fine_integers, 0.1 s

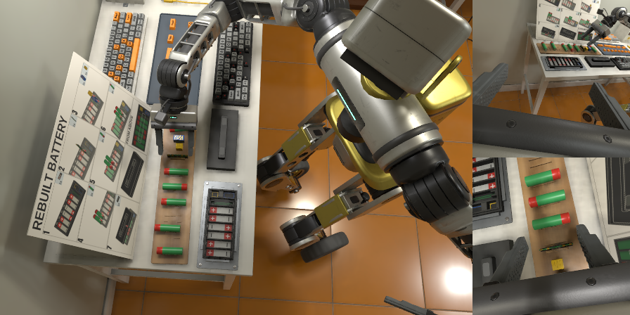R 441 -158 70, 25 54 -81, 91 -42 0, 66. L 224 407 238, 63 -72 -29, -74 -67 4, 110. Base. Camera 499 264 1059, -18 -32 -93, -92 40 4
44058,-15832,7005,-22780,-14562,-7451,6615,22444,40717,23840,20025,-8497,14619,11000,0,0,0

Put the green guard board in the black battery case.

44155,-15919,6423,-22946,-14639,-7281,6615,22436,40717,23842,20020,-8497,14622,11000,-27,2,-1
